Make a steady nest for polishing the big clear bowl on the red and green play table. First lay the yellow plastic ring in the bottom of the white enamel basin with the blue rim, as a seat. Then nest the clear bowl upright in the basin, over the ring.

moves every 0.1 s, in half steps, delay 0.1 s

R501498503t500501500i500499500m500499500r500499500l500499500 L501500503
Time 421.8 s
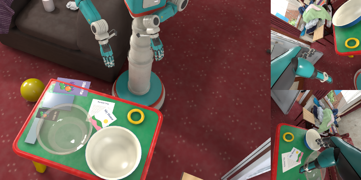C558 R476759454500600500540500408063t510492581i514569582m503570583r492570580l481569568e442703511 L530763466500600500460500592063t510508581i514431582m503430583r492430580l481431568e558729524

R509494495500492500500t500506502i500497501m500498500l500499501 L510492498
R518488484501482503500t500519503i500490503m500493501r500497500l500498501 L525482489
R530482472503472503500t500507501i500496501m500498500r500497500 L538474480
R537478467503466503500t501517500i500491501m500496500r500495500l500497502 L544470476
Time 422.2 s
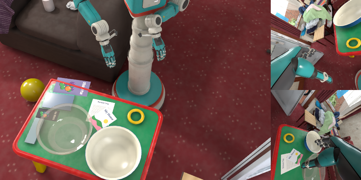C558 R479757450499600501550502414049t510505584i514562584m503565583r492567580l481566569e440702504 L534760464500600500460500592063t510508581i514431582m503430583r492430580l481431568e561728523

R540476466503464503500t500495499i500502499m500500499 L548468474
R540474466503462503500t501514499i500493501m500493500r500496500l500496502 L553464472
R540474466503462503500t500492499i500501499m500497500 L555462472
R538474465505462504500t500507499i500497500m500496500r500496500l500496501 L555462472
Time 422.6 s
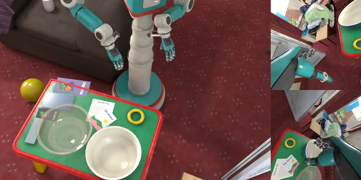C558 R487752444496600502569505428039t510511584i514558584m503561583r492563580l481563570e437700491 L543754459500600500460500592063t510508581i514431582m503430583r492430580l481431568e565728520

R538474465505462504500t501519495i500490499m500493500 L549464474
R538474465503464503500t500496499i500501499m500497500r500497500l500498501 L544468476
R538476465503464503500t499489500i500503499m500498500r500497500l500498501 L538472480
R538476465503462503500t499492500i500498499m500495500r500492500l500494501 L534476485
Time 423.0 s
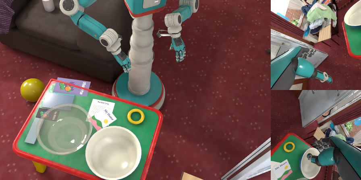C558 R494748436492600504585509449031t511515582i514555583m503556583r492559580l481560572e440698475 L553747453500600500460500592063t510508581i514431582m503430583r492430580l481431568e571726516

R537476468503466503500t500496500i500498500m500498500r500497500l501497500 L524484491
R531478475502472501500i500499500 L512492497
R520486485502480501500l500501500
R509492495m500501500
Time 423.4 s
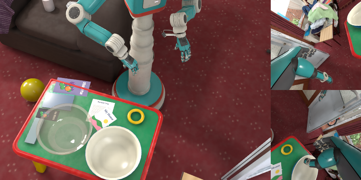C558 R501743429489599504595512471037t510507583i514555583m503554583r492555580l482556572e448702465 L557744451500600500460500592063t510508581i514431582m503430583r492430580l481431568e573725514

hold
hold
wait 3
R502498505
hold
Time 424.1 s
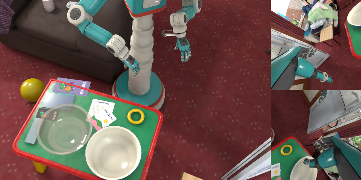C558 R502743429489599504595512472038t510507583i514555583m503555583r492555580l482556572e448702465 L557744451500600500460500592063t510508581i514431582m503430583r492430580l481431568e573725514

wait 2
R501500503 L502500505
R501506503e501508498 L502506505e503506499
R500514504e501516498 L501514503e498516499
R501520503e501522498 L501522503e494526499
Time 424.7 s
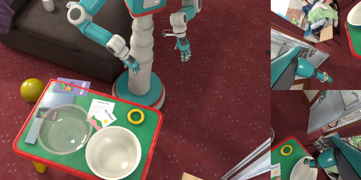C558 R502744429489599504595512472038t510507583i514555583m503555583r492555580l482556572e448703465 L557745451500600500460500592063t510508581i514431582m503430583r492430580l481431568e573725514

R501526503e502528496 L501528503e491534500
R501534503e500534496 L499534502e492540498
R501542503e500540496 L499540502e492546498
R501546503e502544496 L501546503e493548501
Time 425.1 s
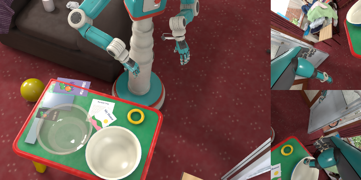C558 R502750429489599504595512472038t510507583i514555583m503555583r492555580l482556572e448708465 L557751451500600500460500592063t510508581i514431582m503430583r492430580l481431568e572732514

R501552503e503548499 L501554503e492548503
R499550502e503546499 L501550503e492546503
R498544504e502542496 L501544503e494544499
R501538503e500540496 L501540503e495544497
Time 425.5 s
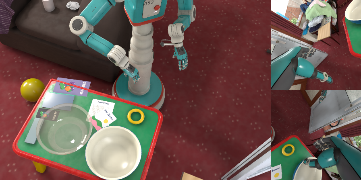C558 R502761429489599504595512472038t510507583i514555583m503555583r492555580l482556572e448719464 L557763451500600500460500592063t510508581i514431582m503430583r492430580l481431568e570744515

R501538503e500542496 L501540503e495546497
R501544503e502544496 L501544503e495546497
R501544503e502542496 L501544503e496546498
R501542503e500542496 L501542503e496544498
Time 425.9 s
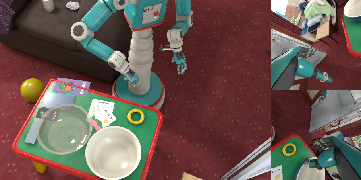C558 R502769429489599504595512472038t510507583i514555583m503555583r492555580l482556572e447726464 L557770451500600500460500592063t510508581i514431582m503430583r492430580l481431568e569751516

R501540503e500542496 L501540503e497544497
R501542503e500542496 L501542503e495546497
R501540503e500542496 L501542503e495546496
R501542503e500544496 L499544502e495546496
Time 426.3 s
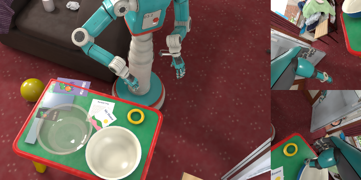C558 R502778429488599504595512472038t510507583i514555583m503555583r492555580l482556572e447734463 L557780451500600500460500592063t510508581i514431582m503430583r492430580l481431568e569761516

R499542502e500544496 L502542501e495546496
R499544502e500544496 L502544501e495546497
R501544503e500542496 L501544503e496546498
R501542503e500542496 L501542503e497546497
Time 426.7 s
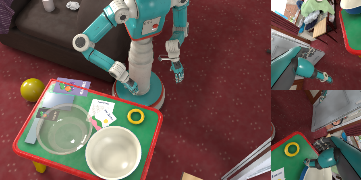C558 R502789429489599504595512472038t510507583i514555583m503555583r492555580l482556572e447745463 L557790451500600500460500592063t510508581i514431582m503430583r492430580l481431568e567773516

R501542503e500542496 L501544503e497546497
R501542503e500542496 L499542502e495546496
R501544503e500542496 L499544502e495546497
R499542502e500542496 L501542503e495546497
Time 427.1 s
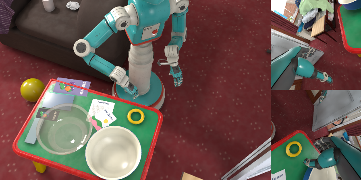C558 R502797429489599504595512472038t510507583i514555583m503555583r492555580l482556572e446751462 L557798451500600500460500592063t510508581i514431582m503430583r492430580l481431568e567780516

R498542504e500542496 L501542503e496546498
R500542504e500542496 L501544503e496546498
R501544503e501542494 L501544503e495546497
R501542503e501542494 L501544503e495546497
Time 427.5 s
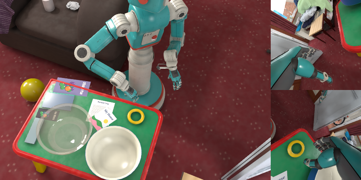C558 R502807429488599504595512472038t510507583i514555583m503555583r492555580l482556572e446761461 L557809451500600500460500592063t510508581i514431582m503430583r492430580l481431568e566792516

R499540502e501540494 L501542503e495546496
R499542502e501540494 L500544500e495546496
R501544503e501542494 L500544500e495546497
R501544503e501542494 L501544503e495546497
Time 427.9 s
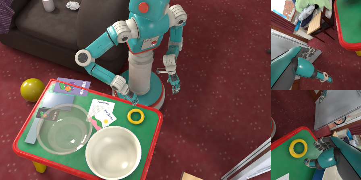C558 R502815429488599504595512472038t510507583i514555583m503555583r492555580l482556572e445767460 L557817451500600500460500592063t510508581i514431582m503430583r492430580l481431568e565800516

R499544502e501540494 L501542503e495546497
R499542502e501538494 L501542503e493546497
R501542503e502540492 L499544502e492546498
R501540503e500538491 L499542502e490546498
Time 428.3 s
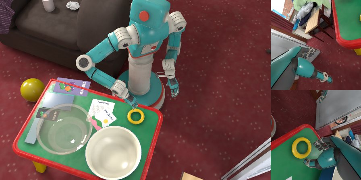C558 R502825429488599504595512472038t510507583i514555583m503555583r492555580l482556572e445775459 L557826451500600500460500592063t510508581i514431582m503430583r492430580l481431568e564809516

R499536502e500534491 L501536503e491546496
R499530502e498528490 L502530501e490546493
R501522503e500520491 L502524501e492534494
R501516503e501514494 L500516500e490520498
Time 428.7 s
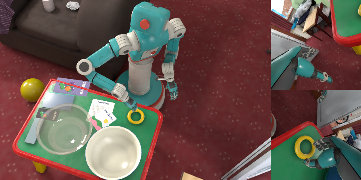C558 R502833429488599504595512472038t510507583i514555583m503555583r492555580l482556572e444781457 L557834451500600501460500592063t510508581i514431582m503430583r492430580l481431568e562819516

L499508502e491508500
R499502502 Le494504499
hold
hold
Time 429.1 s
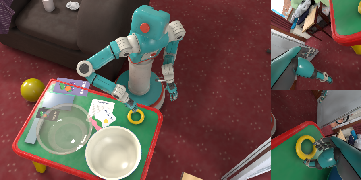C558 R502835429489599504595512472038t510507583i514555583m503555583r492555580l482556572e444783456 L557836451500600500460500592063t510508581i514431582m503430583r492430580l481431568e560822516

R501516503
R501534503
R501546503
R503546503
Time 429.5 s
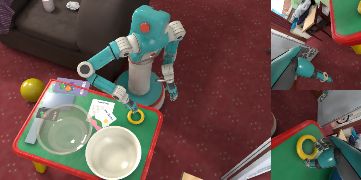C558 R502838429489599504595512472038t510507583i514555583m503555583r492555580l482556572e445786457 L557836451500600500460500592063t510508581i514431582m503430583r492430580l481431568e560822516

R503540503497500501500
R501532503
R501518503
hold
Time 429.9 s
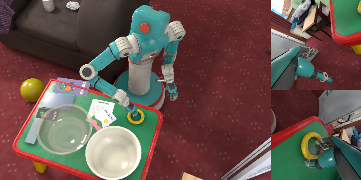C558 R502847429488599503595512472038t510507583i514555583m503555583r492555580l482556572e447793459 L557836451500600500460500592063t510508581i514431582m503430583r492430580l481431568e560822516

hold
hold
R499502502t500501500i500499500m500499500r500498500l500498500
R499506502t500510498i500495499m500497499
R501508503t500502500i500498500m500499500r500498500
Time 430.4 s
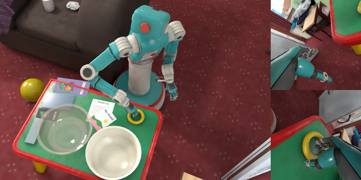C558 R502848429488599503595512472038t510507583i514555583m503555583r492555580l482556572e447793459 L557836451500600500460500592063t510508581i514431582m503430583r492430580l481431568e560822516

R501510503t501512498i500492499m500495499
R501510503t500497500i500501500m500499500
R501510503i500502500
R500510500
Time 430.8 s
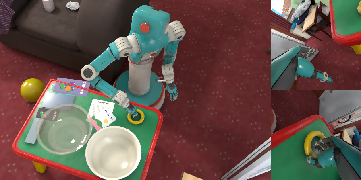C558 R502850430488599503595512472024t511516581i514549582m503551582r492553580l482554572e448794460 L557836451500600500460500592063t510508581i514431582m503430583r492430580l481431568e560822516

R500510500
R501510503
R501510503
R499498502
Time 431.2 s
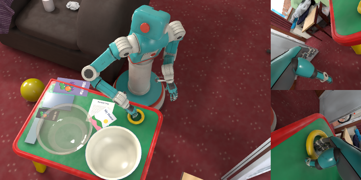C558 R503852429489599503595512472032t510510582i514552582m503552582r492553580l482554572e449796460 L557836451500600500460500592063t510508581i514431582m503430583r492430580l481431568e560822516

hold
hold
hold
hold
hold
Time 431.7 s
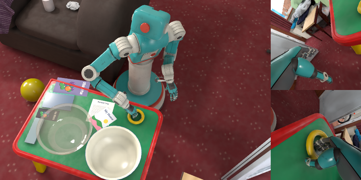C558 R502852429488599503595512472032t510510582i514552583m503552582r492553580l482554572e449796460 L557836451500600500460500592063t510508581i514431582m503430583r492430580l481431568e560822516

Rt500501500r500498500l500498500
Rt500507500i500496500m500499500
Rt501515497i500492499m500496499r500494500l500494500
Rt502521494i500488498m500494499
R501496503t502521492i500488497m500492499r500494500l500494500
Ri499487496m500493499r500495500l500499500
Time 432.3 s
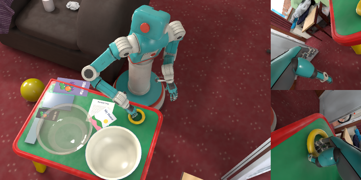C558 R502852429488599503595512472016t511522580i514547582m503547581r492547580l482549572e449796460 L557836451500600500460500592063t510508581i514431582m503430583r492430580l481431568e560822516

R499496502t501516494i499485496m500495499r500496500l500498500
R499474502t501517493i500484496m500496499r500496499
R499444502t501519492m500496499r500496499
R501418503
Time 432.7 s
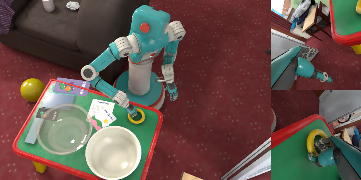C558 R502848429488599503595512472013t511521581i514546583m502543581r492544581l482548572e448794460 L557836451500600500460500592063t510508581i514431582m503430583r492430580l481431568e560822516

R501402503t501520491
R501396503
R499398502
R499414502
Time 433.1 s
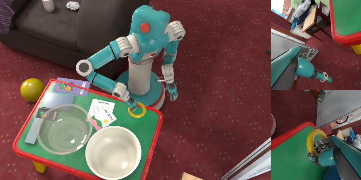C558 R503829429488599503595512472013t511521581i514546583m502543581r492544581l482548572e444780456 L557836451500600500460500592063t510508581i514431582m503430583r492430580l481431568e560822516

R501436503
R500464504
R498486504
hold
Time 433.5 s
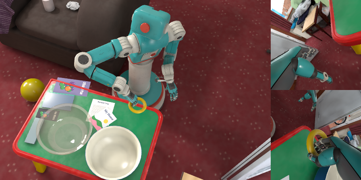C558 R503817429488599503595512472013t511521581i514546583m502543581r492544581l482548572e444764453 L557836451500600500460500592063t510508581i514431582m503430583r492430580l481431568e560822516

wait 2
Rt500520491i499485495l498499500
hold
R497498503
Rl499497500
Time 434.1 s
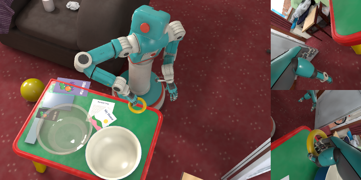C558 R503817429488599503595512472013t511521581i514546583m502543582r492544581l481548572e444763453 L557836451500600500460500592063t510508581i514431582m503430583r492430580l481431568e560822516

hold
hold
R492496485501512498500
R487496465501524498500l499497499
